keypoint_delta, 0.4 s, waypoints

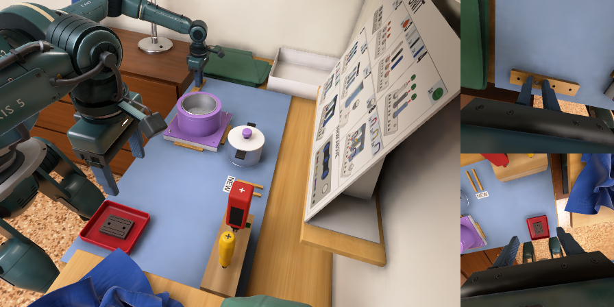R -152 362 307, 1 100 0, -27 1 -96, 76. L -86 618 1005, 0 100 0, -27 0 -96, 20. Base. Camera 654, 5 71 70, 100 -7 0

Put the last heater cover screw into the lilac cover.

R501500500499500501499500501 L501503500503500519493500481 B500500500
